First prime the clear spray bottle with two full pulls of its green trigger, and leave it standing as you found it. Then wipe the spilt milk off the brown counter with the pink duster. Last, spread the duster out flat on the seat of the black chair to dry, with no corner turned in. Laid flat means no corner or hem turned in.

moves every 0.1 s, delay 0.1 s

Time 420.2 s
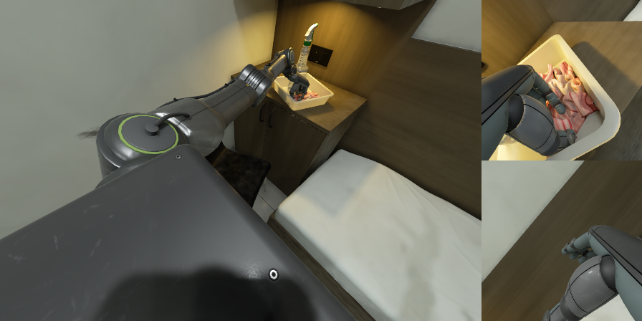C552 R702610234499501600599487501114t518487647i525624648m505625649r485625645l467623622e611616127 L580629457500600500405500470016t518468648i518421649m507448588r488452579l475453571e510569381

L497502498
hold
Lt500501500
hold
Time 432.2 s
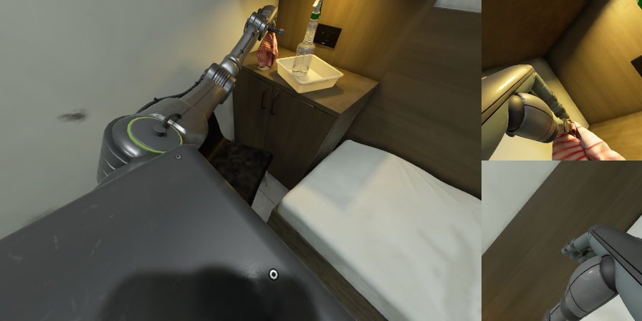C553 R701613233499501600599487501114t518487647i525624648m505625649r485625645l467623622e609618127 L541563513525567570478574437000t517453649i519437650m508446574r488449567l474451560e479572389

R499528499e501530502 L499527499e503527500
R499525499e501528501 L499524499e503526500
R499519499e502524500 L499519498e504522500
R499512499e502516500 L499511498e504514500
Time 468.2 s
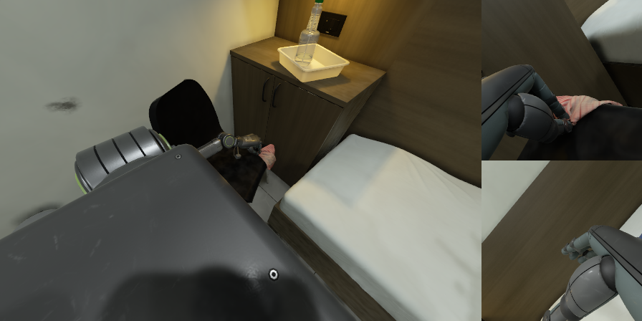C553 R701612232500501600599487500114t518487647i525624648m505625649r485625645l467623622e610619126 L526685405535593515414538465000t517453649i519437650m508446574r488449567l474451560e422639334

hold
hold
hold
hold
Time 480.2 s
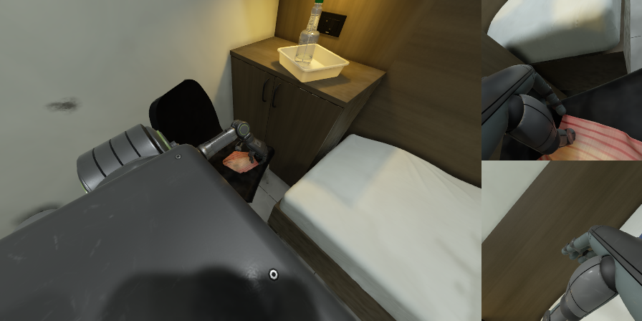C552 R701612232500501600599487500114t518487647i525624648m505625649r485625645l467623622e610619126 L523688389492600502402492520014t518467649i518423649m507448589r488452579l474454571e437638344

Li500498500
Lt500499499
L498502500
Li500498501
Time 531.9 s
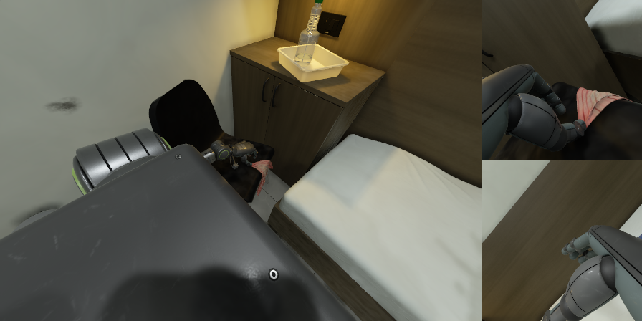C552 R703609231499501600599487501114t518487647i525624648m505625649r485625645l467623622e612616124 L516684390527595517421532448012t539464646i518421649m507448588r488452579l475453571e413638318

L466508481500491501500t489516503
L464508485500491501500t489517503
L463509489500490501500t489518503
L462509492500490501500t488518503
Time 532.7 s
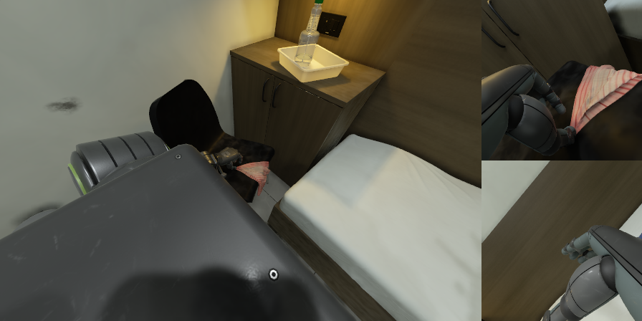C552 R704610231499501600599487501114t518487647i525624648m505625649r485625645l467623622e612616125 L495685382523595522433532432013t519465647i518421649m507448588r488452579l475453571e396631304

L460510505501492501500t493518502
L461510506501492501500
L463510507501493501500t497517502
L467510507500494501500
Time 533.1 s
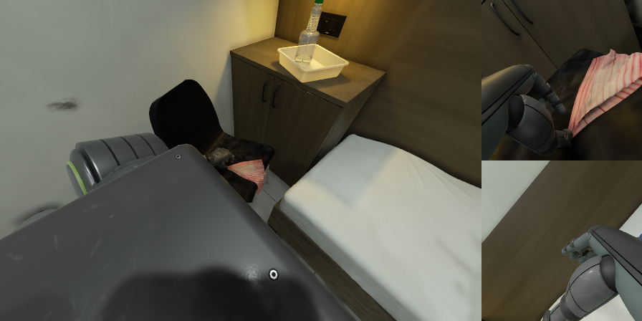C552 R704610231499501600599487501114t518487647i525624648m505625649r485625645l467623622e612617125 L483686383521595524440532427015t514466648i518421649m507448588r488452579l475453571e388626303

L477510505t498517502
hold
L492509501t498517501
hold
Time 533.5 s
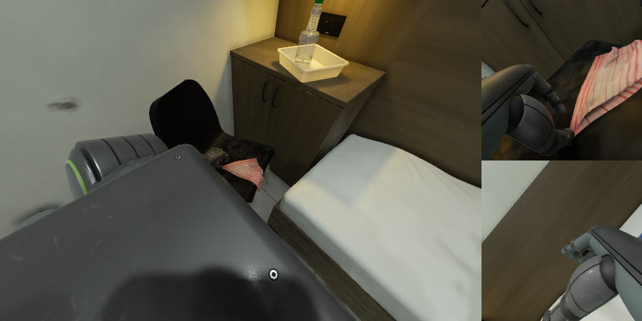C552 R704610231499501600599487501114t518487647i525624648m505625649r485625645l467623622e612617125 L476686385520595524443531424014t517466648i518421649m507448588r488452579l475453571e384621303

hold
Lt496518502
hold
hold
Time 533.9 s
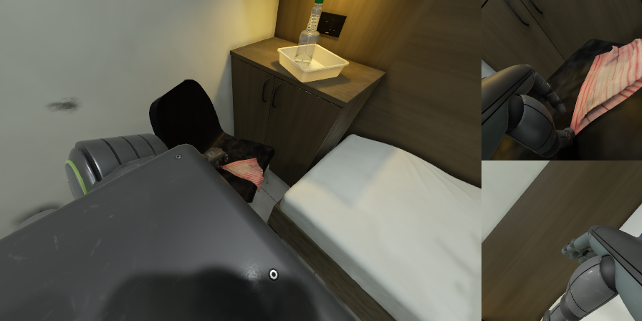C552 R704610231499501600599487501114t518487647i525624648m505625649r485625645l467623622e612617125 L476686385519595524443531424015t518466647i518421649m507448588r488452579l475453571e384621303

hold
hold
hold
hold
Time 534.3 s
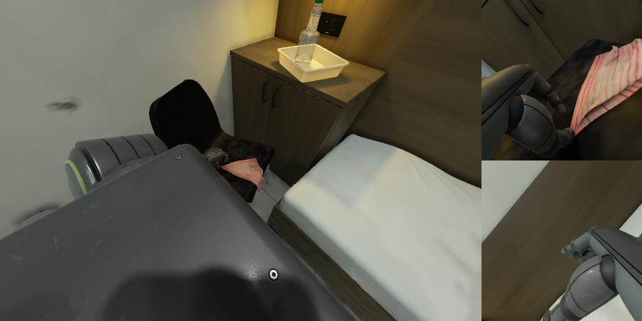C552 R704610231499501600599487501114t518487647i525624648m505625649r485625645l467623622e612617125 L476686385519595525443531424015t518466647i518421649m507448588r488452579l475453571e384621303

Lt497518503
hold
hold
hold
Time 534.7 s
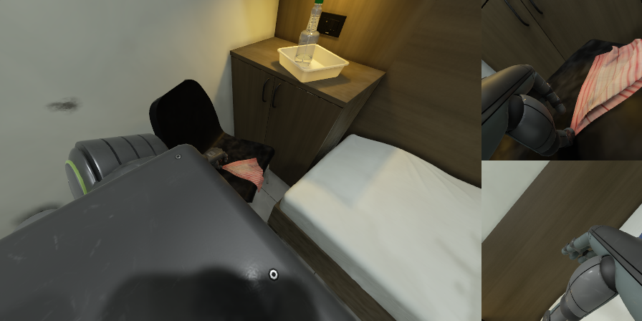C552 R704610231499501600599487501114t518487647i525624648m505625649r485625645l467623622e612617125 L476686385519595525443531424014t518466648i518421649m507448588r488452579l475453571e384621303

hold
hold
hold
hold
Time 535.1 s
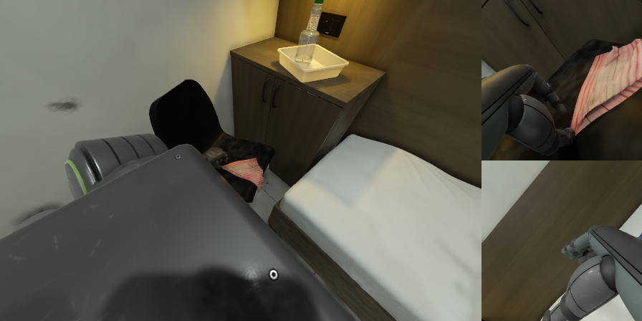C552 R704610231499501600599487501114t518487647i525624648m505625649r485625645l467623622e612617125 L476686385519595525443531424014t518466648i518421649m507448588r488452579l475453571e384621303

hold
hold
hold
Lt497519502
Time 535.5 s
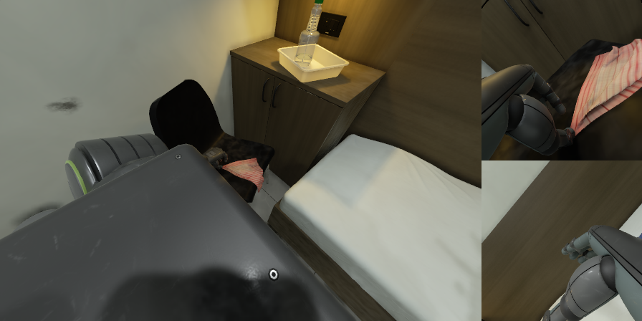C552 R704610231499501600599487501114t518487647i525624648m505625649r485625645l467623622e612617125 L476686385519595525443531424014t518466648i518421649m507448588r488452579l475453571e384621303

hold
hold
hold
hold
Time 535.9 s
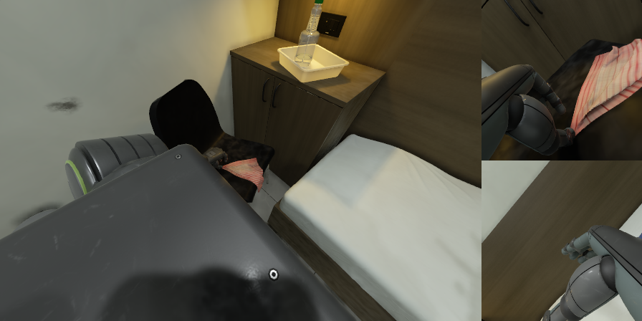C552 R704610231499501600599487501114t518487647i525624648m505625649r485625645l467623622e612617125 L476686385519595525443531424014t518466648i518421649m507448588r488452579l475453571e384621303

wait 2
Lt497520501
hold
L490508502
L482508505
L475505508
L472501509t495517502
L480492509t495515502
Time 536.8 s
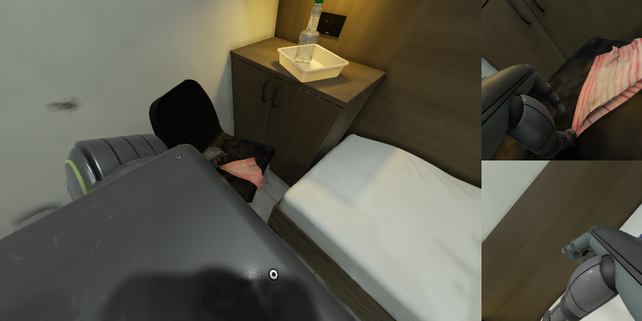C552 R704610231499501600599487501114t518487647i525624648m505625649r485625645l467623622e612617125 L473686386519595524443531424018t519470647i518421649m507448588r488452579l475453571e382618304

L495481506t495512501
L519477505t497505500
L543479505t502491499
L559485507t503486499
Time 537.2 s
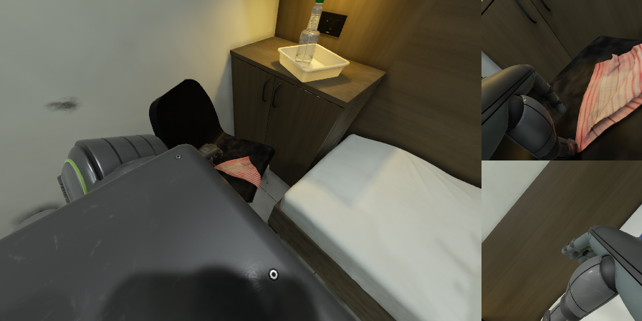C553 R701612232500501600599487500114t518487647i525624648m505625649r485625645l467623622e610619126 L469685391519595524443531424031t514483649i518421649m507448588r488452579l475453571e377615311

L567489508t503487499
L567492509
L564496510
L561501513
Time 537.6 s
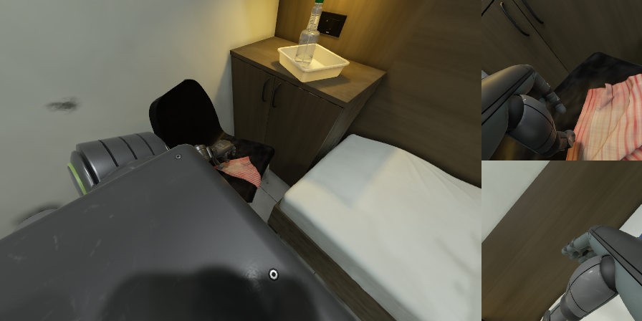C552 R701612232500501600599487500114t518487647i525624648m505625649r485625645l467623622e610619126 L489681393519595525443531424017t517469648i518421649m507448588r488452579l475453571e391629315

L558505515
L553506515
L545506513501501501500
L532504509
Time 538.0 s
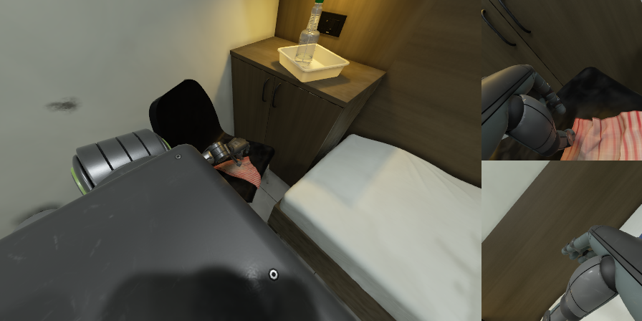C552 R701612232500501600599487500114t518487647i525624648m505625649r485625645l467623622e610619126 L508682398519595525443531424016t517468648i518421649m507448588r488452579l475453571e411642318

L518502505
hold
hold
hold
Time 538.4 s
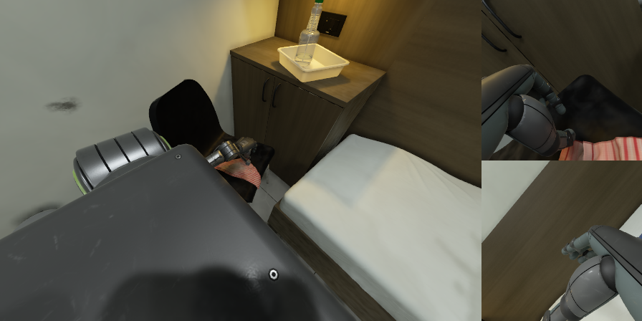C553 R701612232500501600599487500114t518487647i525624648m505625649r485625645l467623622e609619126 L516683400518595525442531425016t517468648i518421649m507448588r488452579l475453571e420646319

L498500501
L493504504499500499500
L487508508
L487512509
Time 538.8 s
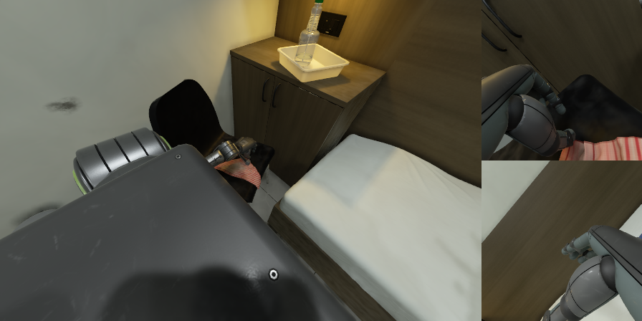C552 R701612232500501600599487500114t518487647i525624648m505625649r485625645l467623622e609619126 L515684401518595525442531425016t517468648i518421649m507448588r488452579l475453571e420645319

L490513508
L492510511500498499500
L490508517500496499500
L488505524500494500500
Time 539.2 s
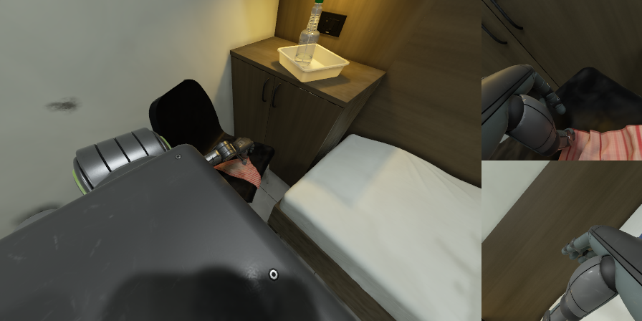C552 R701612232500501600599487500114t518487647i525624648m505625649r485625645l467623622e610619126 L512687404519595525443531424015t518467648i518421649m507448588r488452579l475453571e418644320

L485505528500492500500
L483504530500492500500
L481504530500492500500t499503501
L479504529501492500500
